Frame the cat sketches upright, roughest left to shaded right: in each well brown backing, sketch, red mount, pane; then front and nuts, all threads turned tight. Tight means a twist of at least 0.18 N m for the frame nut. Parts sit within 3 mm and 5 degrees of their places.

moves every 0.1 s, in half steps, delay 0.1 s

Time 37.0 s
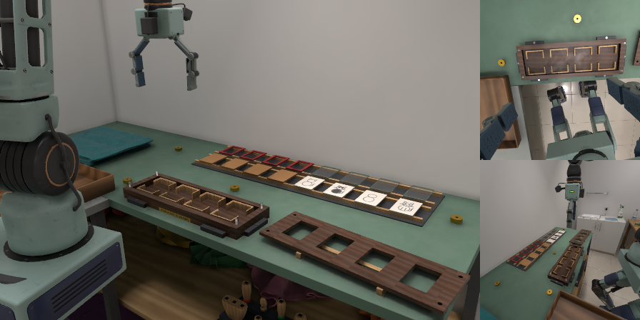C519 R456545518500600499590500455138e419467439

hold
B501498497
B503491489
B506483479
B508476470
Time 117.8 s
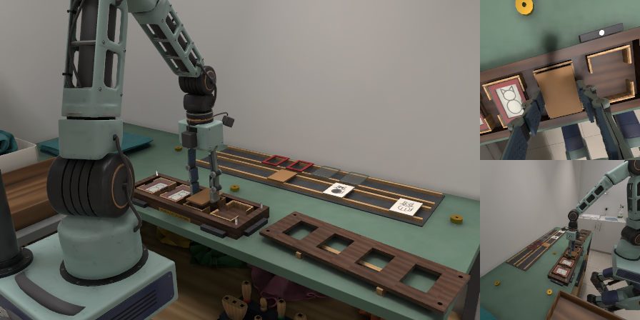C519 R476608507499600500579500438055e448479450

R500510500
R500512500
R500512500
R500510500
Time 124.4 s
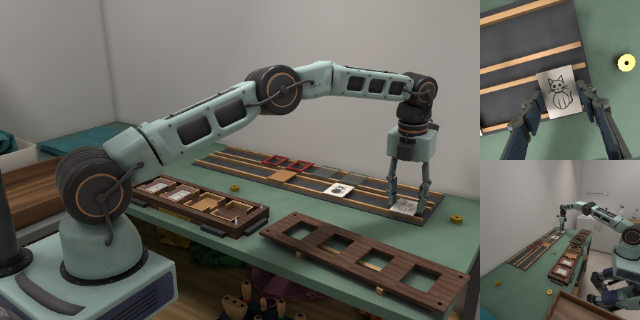C519 R600615497505600506579500439055e516536461

R497480501
R491460501
R462448503
R432452506
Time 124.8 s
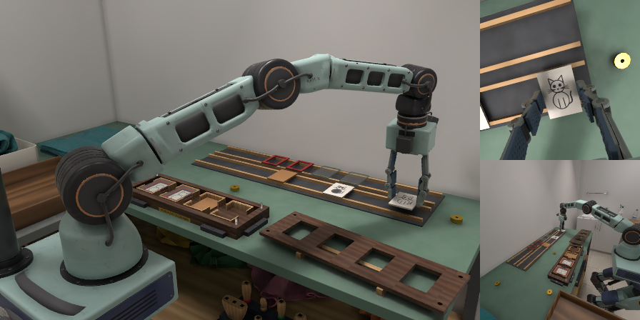C519 R599609497505600506579500439055e515533461

R408460507e421388512
R400478506
R396490506
R394496505
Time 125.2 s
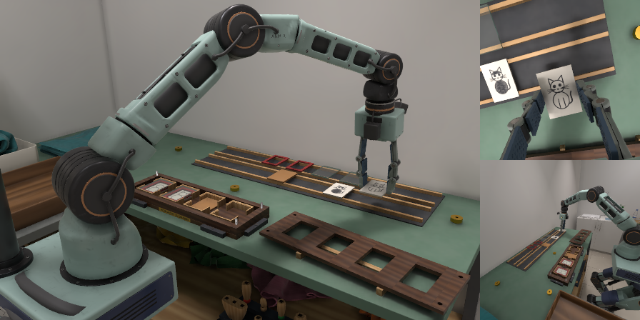C519 R579602499506600506579499439055e499510462

R396500506
R395502508
R397502509
R395500508
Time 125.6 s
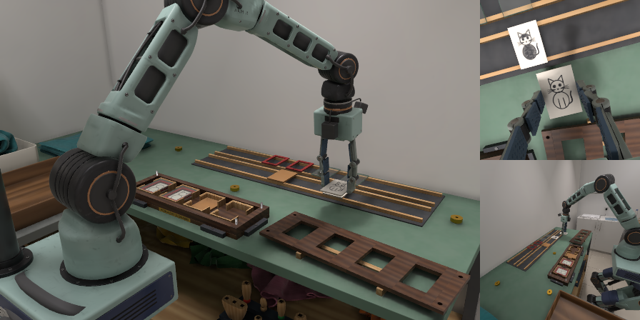C519 R556602501506600506579499439055e483495461

R395500508501500503500
R396500506
R396500506
R395498508
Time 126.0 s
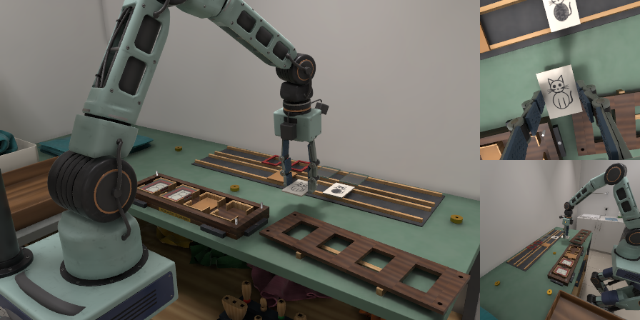C519 R536602502505600507579500439055e469486456

R397500509500500500500
R397500509
R397500509
R397500509
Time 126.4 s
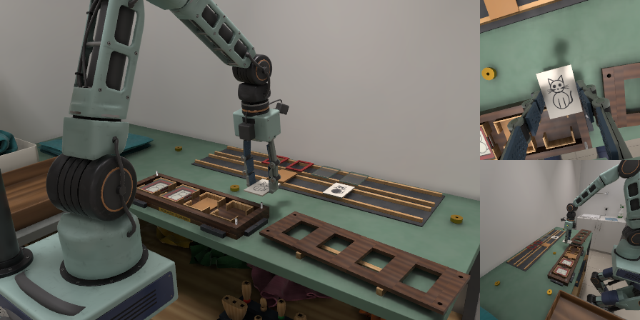C519 R512601504506600507579499438055e457480449

R396500506
R396500506
R399508508
R410518508
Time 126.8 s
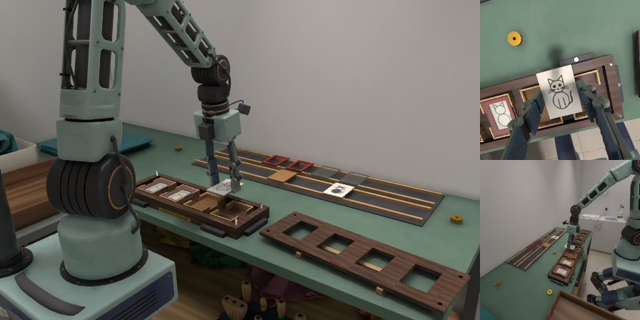C519 R487602506506600507579499438055e448477443

R443526507
R473530502501500503500
R492522499
hold
